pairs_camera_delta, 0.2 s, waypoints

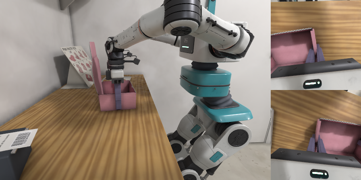R -110 -7 892, 1 96 30, 16 29 -94, 9. L -75 70 678, 2 96 29, 16 28 -95, 9. Base. Camera 290, -1 -95 -30

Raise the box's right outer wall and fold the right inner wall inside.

R: position x=+0 y=+3 z=+3 rotation rx=+0.1 ry=-0.1 rz=-0.2 grip=-2 | L: position x=+0 y=+3 z=+0 rotation rx=-1.8 ry=+0.1 rz=-0.1 grip=+21 | base forward=+0 left=+0 turn_left=+0.0
